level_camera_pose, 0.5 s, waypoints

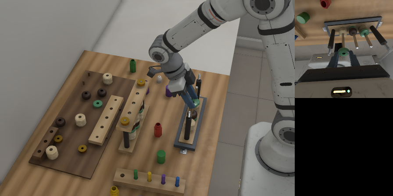R 144 914 861, 46 88 -14, 27 1 96, 34. Base. Camera 1082, -1 72 69, 100 1 0
R536728465546588486527501596034 B500500500

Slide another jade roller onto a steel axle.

R536738465546588486527501596000
